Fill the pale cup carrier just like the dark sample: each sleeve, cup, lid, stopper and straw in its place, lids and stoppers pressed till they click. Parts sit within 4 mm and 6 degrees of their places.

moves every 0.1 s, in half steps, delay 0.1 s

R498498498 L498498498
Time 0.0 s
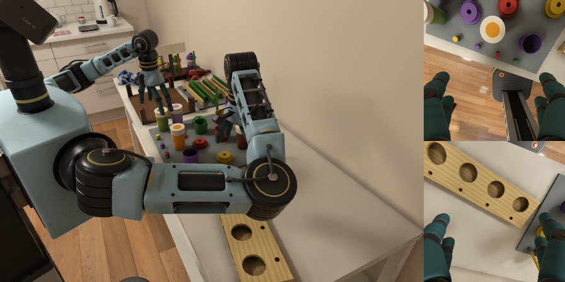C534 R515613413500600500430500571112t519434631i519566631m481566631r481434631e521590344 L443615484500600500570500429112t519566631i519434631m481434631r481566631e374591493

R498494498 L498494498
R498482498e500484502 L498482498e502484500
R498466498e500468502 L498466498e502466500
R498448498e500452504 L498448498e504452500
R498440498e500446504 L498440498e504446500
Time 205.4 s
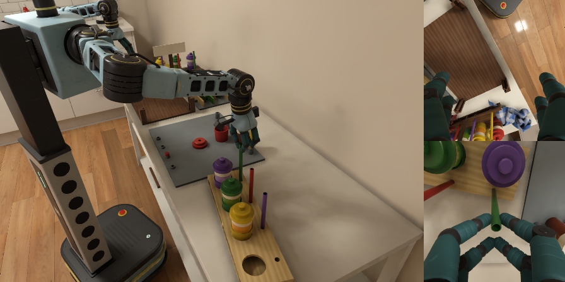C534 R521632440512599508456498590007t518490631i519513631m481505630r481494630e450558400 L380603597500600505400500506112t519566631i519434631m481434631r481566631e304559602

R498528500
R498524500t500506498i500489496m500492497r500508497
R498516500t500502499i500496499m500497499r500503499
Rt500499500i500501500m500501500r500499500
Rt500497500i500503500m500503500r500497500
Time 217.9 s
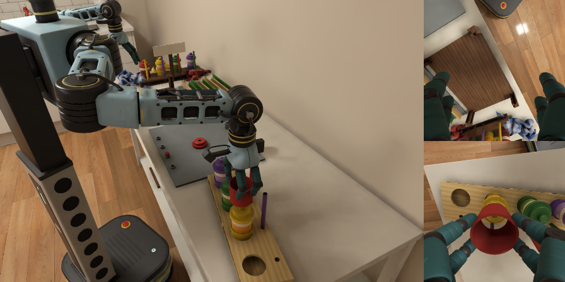C534 R515624378499600502466498594042t519471631i519529631m481529631r481471631e441558371 L390603576500600505400500505112t519566631i519434631m481434631r481566631e315560581

R525582405496498498500
R521600424
R516606440
R510594459
R505574473
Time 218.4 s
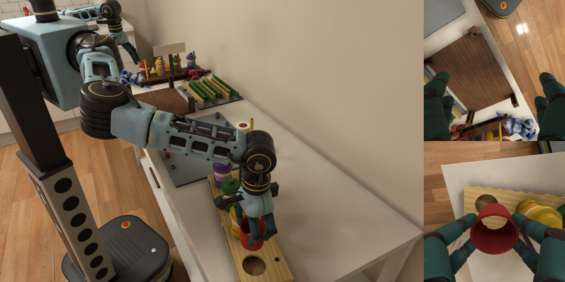C534 R520642361499600501465498594042t519471631i519529631m481529631r481471631e450565374 L390603576500600505400500505112t519566631i519434631m481434631r481566631e315560581

R503548486
hold
hold
hold
hold
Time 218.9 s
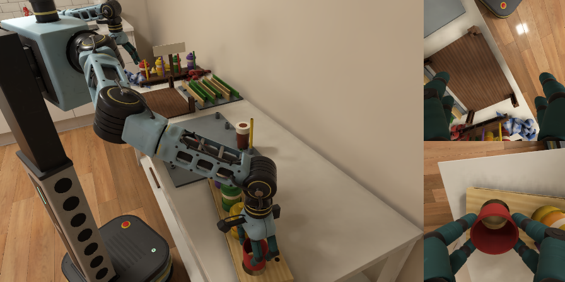C534 R521650358500600500465500594042t519471631i519529631m481529631r481471631e452567376 L390603576500600505400500505112t519566631i519434631m481434631r481566631e315560581

hold
hold
R496498502
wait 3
R496514500
R496532500
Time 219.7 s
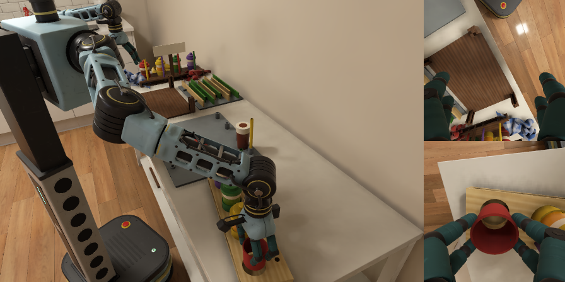C534 R521650358500600500465500594042t519471631i519529631m481529631r481471631e452567376 L390603576500600505400500505112t519566631i519434631m481434631r481566631e315560581

R496548500
R498552500
R498546500
R498534500
R498520500
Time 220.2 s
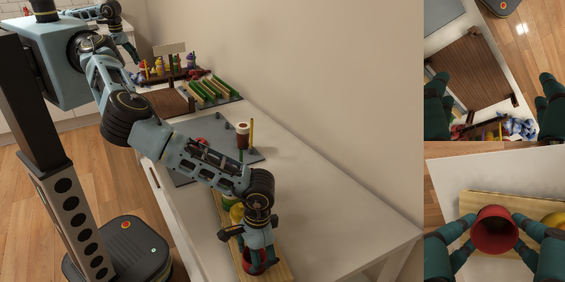C534 R521660358500600500465500594042t519471631i519529631m481529631r481471631e456571378 L390603576500600505400500505112t519566631i519434631m481434631r481566631e315560581

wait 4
Rt500507499i501488498m501488498r501512498
Rt500499500i500499500m500501500r500499500
Rt500498500i500502500m500502500r500498500
Rt500496500i500504500m500504500r500496500
Rt500496500i500504500m500504500r500496500
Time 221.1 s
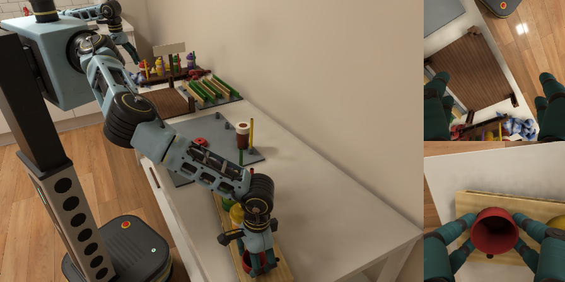C534 R521662358500600500465500594047t519469631i519531631m481532631r481468631e456572378 L390603576500600505400500505112t519566631i519434631m481434631r481566631e315560581

hold
Rr500498500
hold
R498486500t500497500i500504500m500503500r500497500
R498466500m500503500
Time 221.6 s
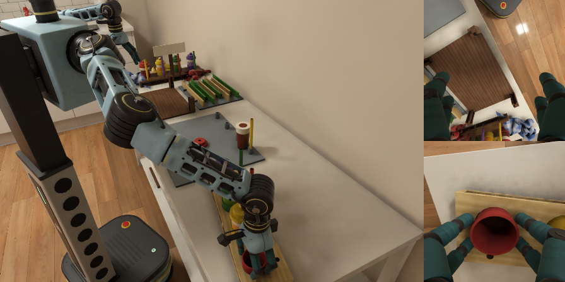C534 R521662358500600500465500594054t519465631i519535631m481535631r481465631e456572378 L390603576500600505400500505112t519566631i519434631m481434631r481566631e315560581

R496436502
R497410506
R498392522500504500500m500501500e464462478
R499388546500510500500
R499394570500516500500
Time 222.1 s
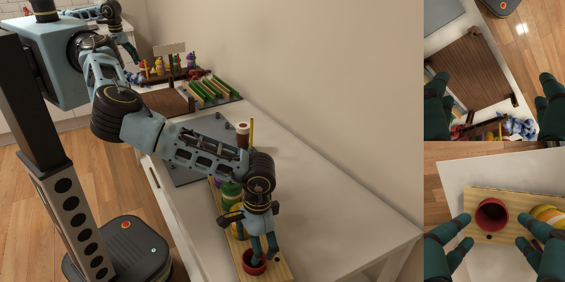C534 R521647361500600500466500594059t519463631i519538631m481537631r481463631e451566375 L390603576500600505400500505112t519566631i519434631m481434631r481566631e315560581

R499400587502518500500
R498416601502522502500
R497438615502524502500
R499460627502526502500
R499476635502528500500e521500508
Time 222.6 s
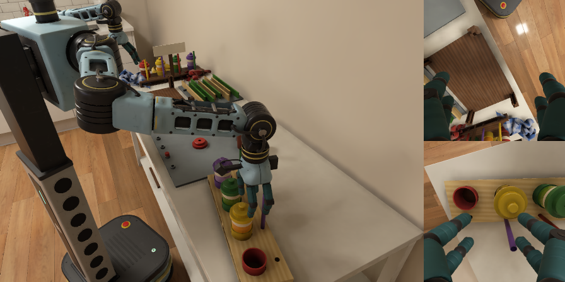C534 R521629380500600500480500598059t519463631i519538631m481538631r481463631e446559372 L390603576500600505400500505112t519566631i519434631m481434631r481566631e315560581

R500486639502530502500
R500492641502530500500
R498496641502530502500
R498498641502530500500
R498498641502530500500
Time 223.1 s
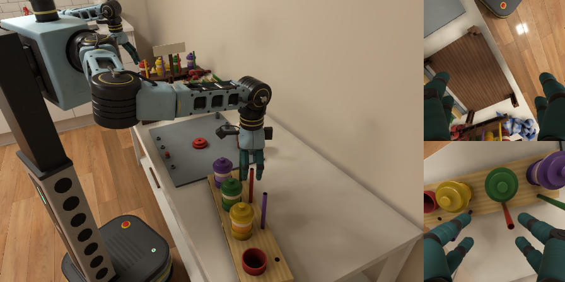C534 R522627412500600500504500600059t519463631i519538631m481538631r481463631e455558376 L390603576500600505400500505112t519566631i519434631m481434631r481566631e315559581

R498498641502530500500
R498498641502530500500e571506549
R498498641502530500500
R500498639502530500500
R500496639502528500500
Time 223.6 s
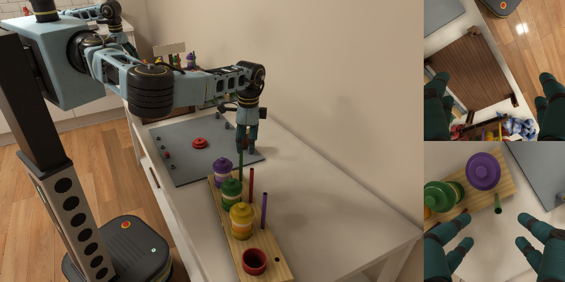C534 R522627442500600499526500597059t519463631i519538631m481538631r481463631e471559387 L390603576500600505400500505112t519566631i519434631m481434631r481566631e315559581

R498498639502528500500
R498498639502530500500
R498498639502530500500
R500498639502530500500
R499508635502528500500
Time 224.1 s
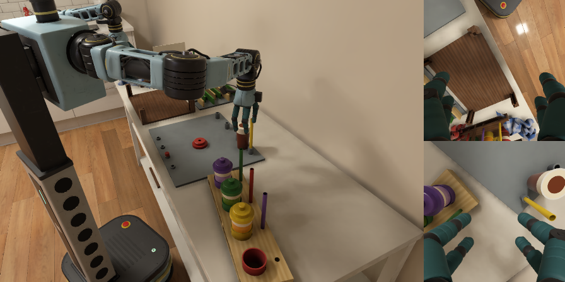C534 R523627471500600500546501589059t519463631i519538631m481538631r481463631e485558406 L390603576500600505400500505112t519566631i519434631m481434631r481566631e315559581

R499524629502526498500
R499544615502524498500e533508605
R500560599502522498500e524512602
R499564574502516498500
R499558550502510498500
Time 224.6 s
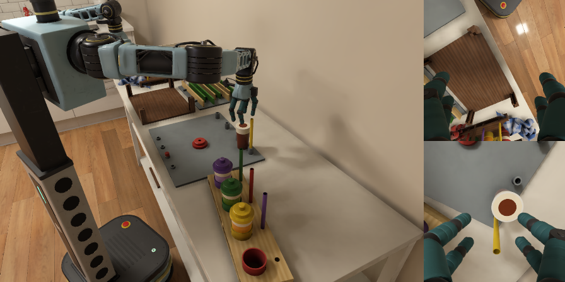C534 R523636495499600499561501579059t519463631i519538631m481538631r481463631e492560428 L390603576500600505400500505112t519566631i519434631m481434631r481566631e315560581

R499542528502506498500
hold
hold
hold
hold
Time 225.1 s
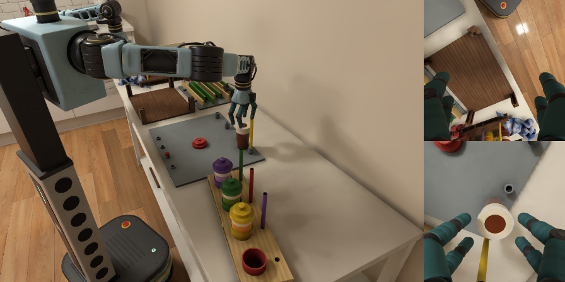C534 R523641499500600500563500578059t519463631i519538631m481538631r481463631e493562432 L390603576500600505400500505112t519566631i519434631m481434631r481566631e314560581

hold
hold
hold
R500498498
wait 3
R498520498
R498540498t500505500i500495500m500495500r500505500
R498550498
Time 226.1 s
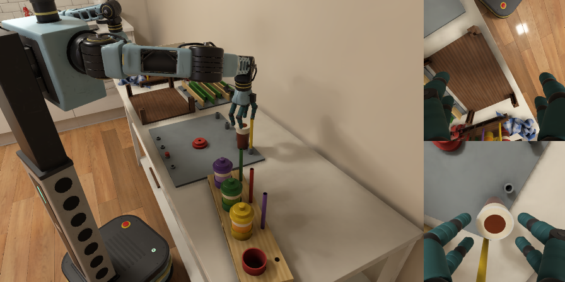C534 R523643499500600500563500578059t519463631i519538631m481538631r481463631e493562432 L390603576500600505400500505112t519566631i519434631m481434631r481566631e315560581

R500548498t500505500i500495500m500495500r500505500
R498532500t500505500i500495500m500495500r500505500
Rt500505500i500495500m500495500r500505500
Rt500505500i500495500m500495500r500505500
Rt499500500i500495500m500499500r500505500
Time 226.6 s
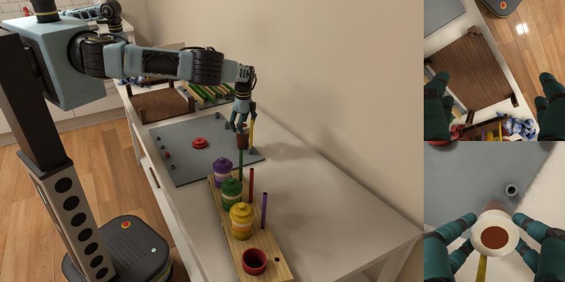C534 R523651499500600500563500578044t519471631i519531631m481531631r481470631e493566435 L390603576500600505400500505112t519566631i519434631m481434631r481566631e315560581

Rt500501500i500498500m500498500r500501500
R498496498t500507499i500489498m500488498r500510498
R498484498t500514497i500480495m500479495r500519495
R500470498t500517495i500474491m500473491r500526492
R500458498
R498456498i500476492m500475492
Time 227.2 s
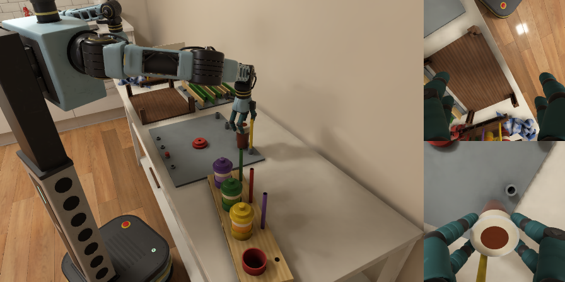C534 R523648499500600500563500578039t519473631i519528631m481529631r481472631e493564433 L390603576500600505400500505112t519566631i519434631m481434631r481566631e315560581

R498466500
R498480500
hold
hold
R498496498
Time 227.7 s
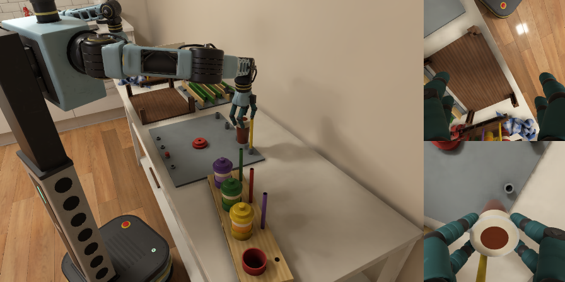C534 R523643499500600500563500578039t519473630i519528631m481529631r481472631e493563433 L390603576500600505400500505112t519566631i519434631m481434631r481566631e315560581

hold
R498484498
R498462498
R498428498
R498396498e500462484
R498372498
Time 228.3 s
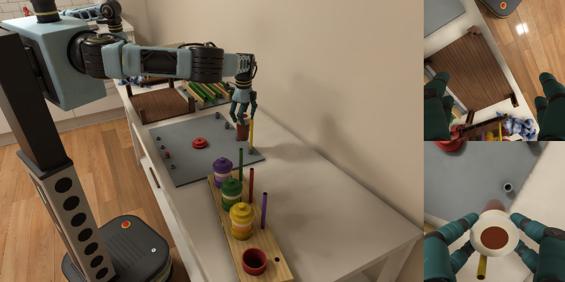C534 R523636499500600500563500578039t519473630i519528631m481529631r481472631e493560430 L390603576500600505400500505112t519566631i519434631m481434631r481566631e315560581

R498362498
R495372490500498502500
R494394477500496502500
R487422449498490500500
R482450415498484500500
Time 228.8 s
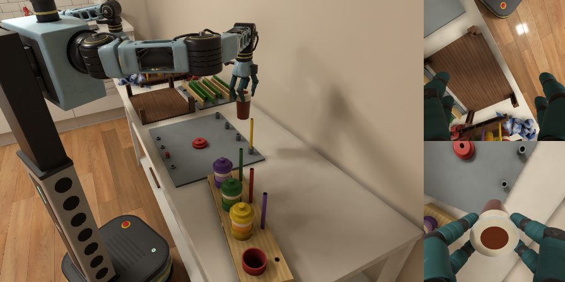C534 R523611497500600501562499579039t519473630i519528631m481529631r481472631e492553424 L390603576500600505400500505112t519566631i519434631m481434631r481566631e314559581

R477470386498478500500
R475486366500474500500
R476492358500472502500
R476498356498472502500
R478498356498472502500
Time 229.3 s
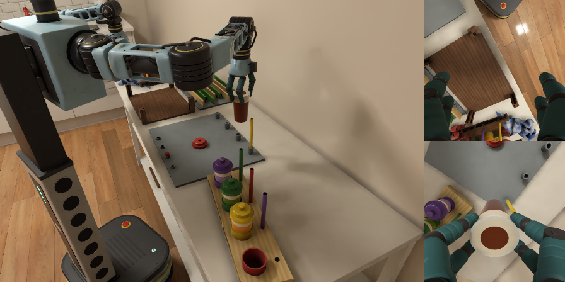C534 R519606472501600501548499588039t519473630i519528631m481529631r481472631e482556401 L390603576500600505400500505112t519566631i519434631m481434631r481566631e314559581

R482498355498472500500e420524403
R483498353498472500500e415526412
R487498353498472500500e414528424
R489500352498472502500e413528434
R491500354498472502500
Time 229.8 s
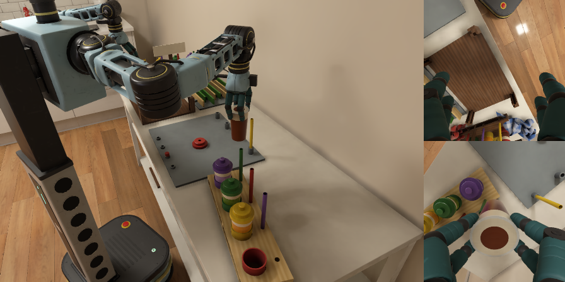C534 R516606442501600501529499596039t519473630i519528631m481529631r481472631e464561382 L390603576500600505400500505112t519566631i519434631m481434631r481566631e315559581

R493500354498472502500
R495500354498470500500
R499502353498470500500
R501508353498472500500e439506476
R505512353496472500500e450510483
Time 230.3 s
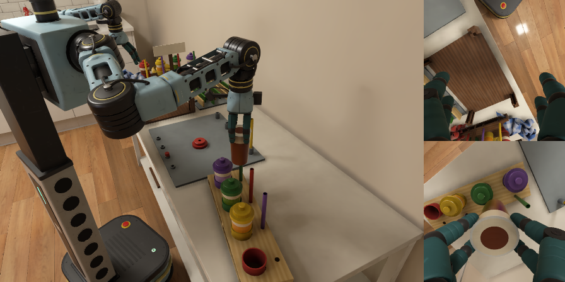C534 R515606411500600502508498600039t519473630i519528631m481529631r481472631e448564374 L390603576500600505400500505112t519566631i519434631m481434631r481566631e315559581

R508516355498472498500
R510522356498472498500
R512528356498472498500
R512542362498474500500
R513560372496476498500
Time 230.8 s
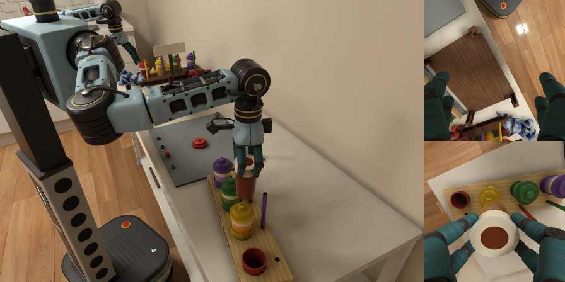C534 R518611381499600502488498599039t519473630i519528631m481529631r481472631e443565372 L390603576500600505400500505112t519566631i519434631m481434631r481566631e315560581

R513578388496478498500
R513588406496482498500
R509582429498486498500e521522510
R505566451498490498500
R501544470
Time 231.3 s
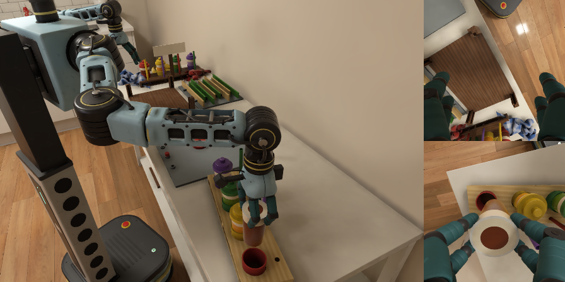C534 R521628361499600502474498597039t519473630i519528631m481529631r481472631e447567373 L390603576500600505400500505112t519566631i519434631m481434631r481566631e315559581

hold
R497508494
hold
hold
hold
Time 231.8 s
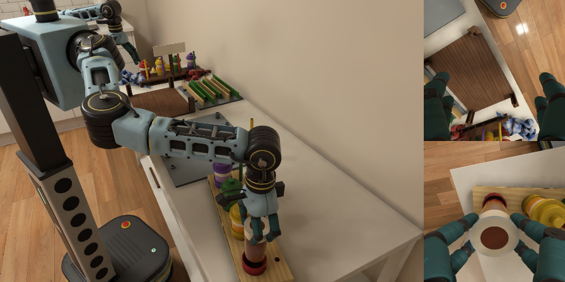C534 R521633358500600501472499596039t519473630i519528631m481529631r481472631e447568374 L390603576500600505400500505112t519566631i519434631m481434631r481566631e315559581

hold
hold
R496496500
hold
R496496502
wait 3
R496514498
R496532498
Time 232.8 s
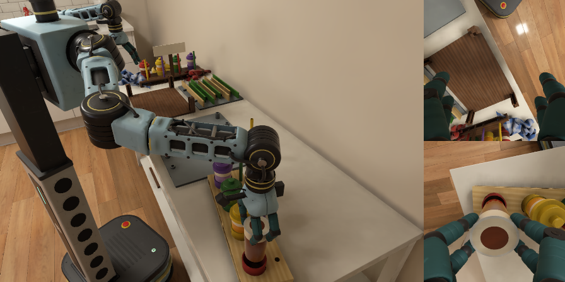C534 R521633359500600501472499596039t519473630i519528631m481529631r481472631e447568374 L390603576500600505400500505112t519566631i519434631m481434631r481566631e315559581

R496550498
R498556500
R498560500
R496558500
R496548500
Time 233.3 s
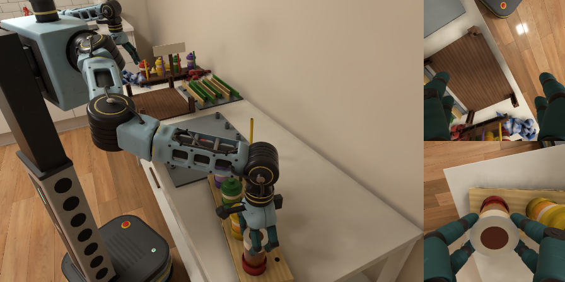C534 R521644358499600501472499596039t519473630i519528631m481529631r481472631e449572375 L390603576500600505400500505112t519566631i519434631m481434631r481566631e315559581

R496534500
R496518500
R498506500
hold
hold
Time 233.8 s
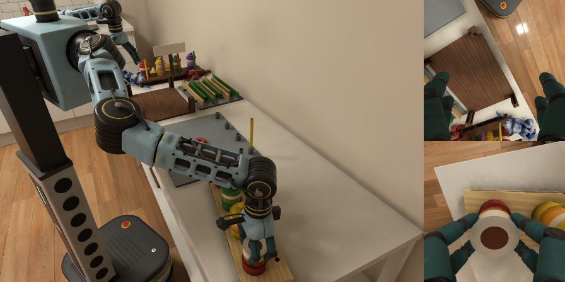C534 R521651358500600501473499596039t519473630i519528631m481529631r481472631e450573376 L390603576500600505400500505112t519566631i519434631m481434631r481566631e315559581

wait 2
R498500498t499511498i501482495m501481495r501519495
Rt500504500i500494499m500494499r500507499
Rt500499500i500501500m500501500r500499500
R498500500t500497500i500503500m500503500r500497500
Rt500495500i500504500m500504500r500495500
Rt500493500i500506500m500505500r500494500
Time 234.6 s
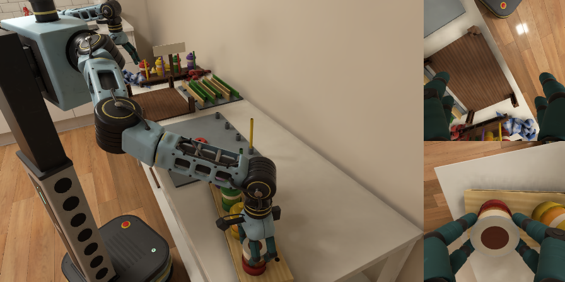C534 R521651358500600501472499596045t519470631i519531631m481531631r481470631e450573376 L390603576500600505400500505112t519566631i519434631m481434631r481566631e315559581

Rm500505500
Rt499497500i500503500m500502500r500497500
R496494500t499497500i500503500m500503500r500497500
R496474500
R496452502
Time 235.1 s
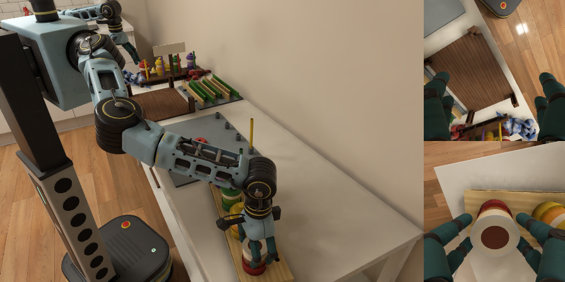C534 R521650358500600501472499596057t518463631i519537631m481536631r481464631e450573376 L390603576500600505400500505112t519566631i519434631m481434631r481566631e315559581

R495430511
R488418525t500505500i500495500m500495500r500505500
R479418556500498500500e458480482
R470428585500496500500t500505500e454486482
R463448612i500496500m500496500r500504500e456494486
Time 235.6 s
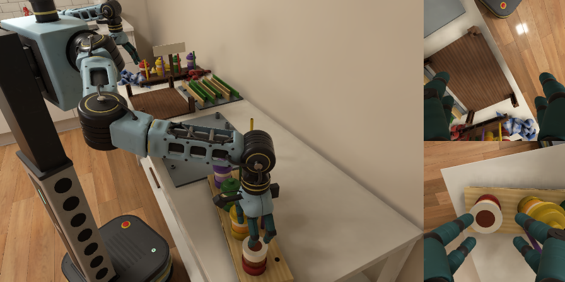C534 R519635366500600500472500596050t518467631i519533631m481533631r481467631e443568372 L390603576500600505400500505112t519566631i519434631m481434631r481566631e315560581

R458466627500496502500t500507499i500489498m500489498r500511498e465500491
R457482635502496502500t500503500i500496499m500496499r500504499
R455492637502494502500t500500501i500501500m500501500r500499500
R455498637t500497501
R456500639502494502500e506504501
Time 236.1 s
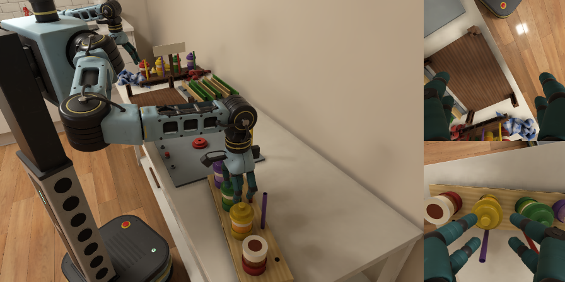C534 R511630393501600499469501595044t518470631i519529631m481529631r481471631e438568371 L390603576500600505400500505112t519566631i519434631m481434631r481566631e315559581

R456500639
R456498639502496502500
R456498639502496502500e541502510
R454500639504494502500e554500517
R456500639e564500522
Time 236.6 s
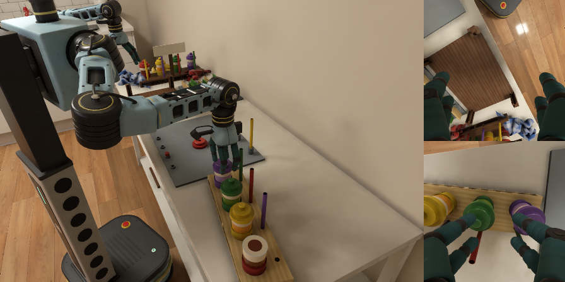C534 R502630423500600499465501594046t518469631i519531631m481531631r481470631e445568373 L390603576500600505400500505112t519566631i519434631m481434631r481566631e315560581

R455500637502494502500e577494528
R455508635e591492541
R455518635502494500500
R457534631
R459546629502496500500
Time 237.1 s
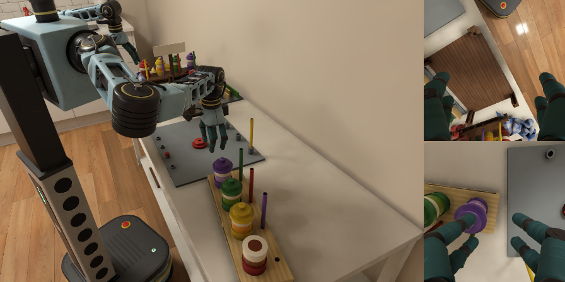C534 R494633451500600499462501592046t518469631i519531631m481531631r481469631e464565382 L390603576500600505400500505112t519566631i519434631m481434631r481566631e315560581

R458554625502496502500
R460558625502496502500
R458560623504494502500e594480635 Le500500498
R458560625e577492645
R456558625504496500500e561506649
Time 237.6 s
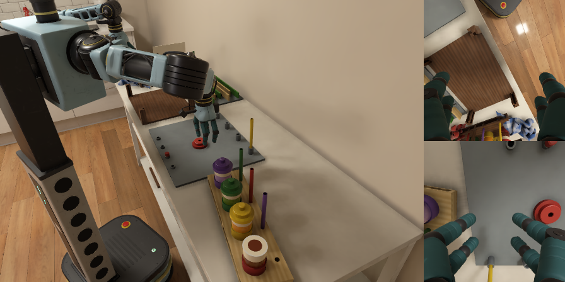C534 R486646477500600499459501591046t518469631i519531631m481531631r481469631e487559408 L390603576500600505400500505112t519566631i519434631m481434631r481566631e315559581

R458558625502496500500
R459556617502496500500
R464554606504496500500
R472548579
R479540554504498500500
